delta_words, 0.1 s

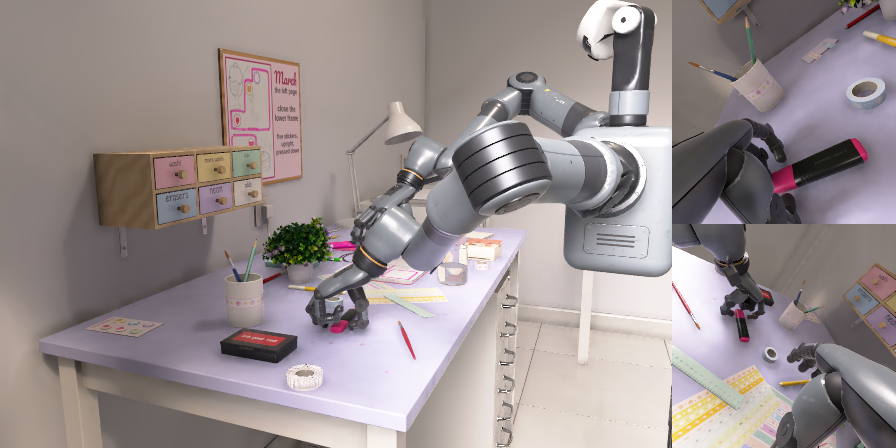R 119 264 1239, 0 100 0, -90 0 -43, 96, tips 17 -28 114, 31 120 115, 6 121 116, -19 120 112. L -3 376 996, 0 100 1, 99 0 -13, 22, tips 17 -20 108, 26 -73 109, 6 -43 75, -13 -40 67. Base. Camera 376, 0 17 98, 100 2 0

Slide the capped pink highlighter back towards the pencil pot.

R right 0t500499501i500500500m500500500r500500500 L right 0 close 5t500495500i499505500m500500500r500500499
